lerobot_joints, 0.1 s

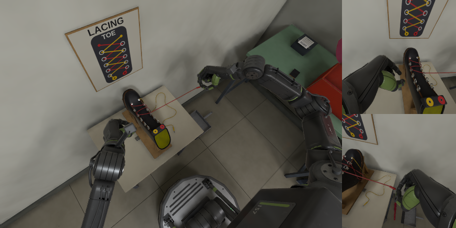R joints 49 62 -39 107 71 -66 51, 520 -258 197, 0 48 -88, 99 -11 -6, 0, tips 18 38 106, 19 51 108, 6 43 67, -10 41 59, -21 40 54. L joints 51 37 -43 109 50 -72 76, 540 86 198, 4 -62 -78, -98 -17 9, 6, tips 15 -32 125, 15 -62 125, 6 -43 74, -9 -40 66, -22 -39 59. Torso joints 236. Base. Camera 314 154 800, 27 -34 -90, -62 -78 11
{"right_j1.pos": 48.8, "right_j2.pos": 62.0, "right_j3.pos": -38.7, "right_j4.pos": 106.6, "right_j5.pos": 71.5, "right_j6.pos": -65.5, "right_j7.pos": 50.9, "right_grip.pos": 0, "right_thumb_x.pos": 18.2, "right_thumb_y.pos": 38.0, "right_thumb_z.pos": 106.0, "right_index_x.pos": 19.2, "right_index_y.pos": 51.0, "right_index_z.pos": 108.0, "right_middle_x.pos": 6.2, "right_middle_y.pos": 43.4, "right_middle_z.pos": 66.8, "right_ring_x.pos": -9.6, "right_ring_y.pos": 41.5, "right_ring_z.pos": 59.4, "right_little_x.pos": -21.1, "right_little_y.pos": 40.3, "right_little_z.pos": 53.9, "left_j1.pos": 51.2, "left_j2.pos": 37.4, "left_j3.pos": -43.2, "left_j4.pos": 108.9, "left_j5.pos": 49.6, "left_j6.pos": -72.0, "left_j7.pos": 76.0, "left_grip.pos": 6, "left_thumb_x.pos": 15.2, "left_thumb_y.pos": -31.9, "left_thumb_z.pos": 124.7, "left_index_x.pos": 15.4, "left_index_y.pos": -61.5, "left_index_z.pos": 125.4, "left_middle_x.pos": 6.3, "left_middle_y.pos": -43.5, "left_middle_z.pos": 74.1, "left_ring_x.pos": -9.5, "left_ring_y.pos": -40.3, "left_ring_z.pos": 65.9, "left_little_x.pos": -21.6, "left_little_y.pos": -39.2, "left_little_z.pos": 59.1, "t1.pos": 236.5, "forward.pos": 0.0, "left.pos": 0.0, "turn_left.pos": 0.0}

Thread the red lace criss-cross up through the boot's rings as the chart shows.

{"right_j1.pos": 42.6, "right_j2.pos": 70.0, "right_j3.pos": -32.8, "right_j4.pos": 101.8, "right_j5.pos": 85.5, "right_j6.pos": -58.6, "right_j7.pos": 40.4, "right_grip.pos": 0, "right_thumb_x.pos": 18.4, "right_thumb_y.pos": 40.4, "right_thumb_z.pos": 104.7, "right_index_x.pos": 19.6, "right_index_y.pos": 48.4, "right_index_z.pos": 106.7, "right_middle_x.pos": 6.1, "right_middle_y.pos": 43.9, "right_middle_z.pos": 66.3, "right_ring_x.pos": -9.7, "right_ring_y.pos": 41.5, "right_ring_z.pos": 59.3, "right_little_x.pos": -20.7, "right_little_y.pos": 40.3, "right_little_z.pos": 54.0, "left_j1.pos": 50.3, "left_j2.pos": 38.1, "left_j3.pos": -42.7, "left_j4.pos": 109.2, "left_j5.pos": 49.7, "left_j6.pos": -70.6, "left_j7.pos": 75.5, "left_grip.pos": 6, "left_thumb_x.pos": 15.2, "left_thumb_y.pos": -31.8, "left_thumb_z.pos": 124.7, "left_index_x.pos": 15.1, "left_index_y.pos": -62.0, "left_index_z.pos": 126.0, "left_middle_x.pos": 6.3, "left_middle_y.pos": -43.5, "left_middle_z.pos": 73.7, "left_ring_x.pos": -9.5, "left_ring_y.pos": -40.4, "left_ring_z.pos": 66.0, "left_little_x.pos": -21.5, "left_little_y.pos": -39.2, "left_little_z.pos": 59.2, "t1.pos": 236.5, "forward.pos": 0.0, "left.pos": 0.0, "turn_left.pos": 0.0}
